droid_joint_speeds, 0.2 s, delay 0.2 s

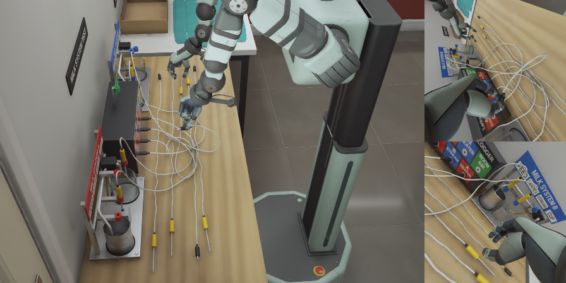R joints 119 33 7 119 5 37 -29, 457 -282 84, -1 -2 -100, 100 -4 0, 21, tips 12 22 104, 20 56 105, 5 56 105, -8 34 55. L joints 133 0 19 126 5 22 -72, 438 99 160, 32 37 -87, -32 91 27, 0, tips 13 -34 103, 13 -53 106, 5 -37 56, -8 -32 49. Torso joints 834. Base. Camera 437 1112 1039, -6 -73 -68, -100 7 1

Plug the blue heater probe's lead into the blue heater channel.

[0.00, 0.01, -0.01, 0.01, -0.01, 0.00, -0.01, 0.74, 0.000, 0.000, 0.000, 0.000, 0.000, 0.000, 0.000, 0.000, 0.000, 0.000, 0.000, 0.000, -0.36, -0.10, 0.17, -0.69, -0.35, -0.46, -0.28, 1.00, 0.000, 0.000, 0.000, 0.000, 0.000, 0.000, 0.000, 0.000, 0.000, 0.000, 0.000, 0.000, 0.000, 0.000, 0.000, 0.00]
